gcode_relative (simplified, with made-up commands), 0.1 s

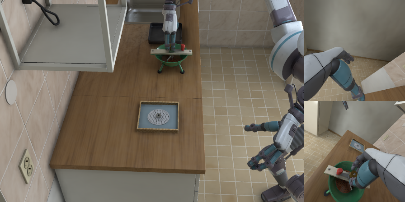R 541 -578 131, -1 1 -100, 59 81 0, 28, tips 22 34 154, 34 82 154, 9 82 155. L 622 197 219, 67 -46 -59, -45 -88 17, 119, tips 21 14 152, 30 -130 154, 6 -130 154. Base. Camera 1248 832 1216, -28 -67 -68, -91 41 -3

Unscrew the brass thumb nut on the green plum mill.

T1 G91 G1 X0.0 Y0.0 Z0.0 A0.0 B0.0 C0.0 S22.4
T1 M100 (thumb) -0.1 -4.0 -0.8
T1 M100 (index) 0.0 2.5 0.0
T1 M100 (middle) 0.0 1.5 0.0
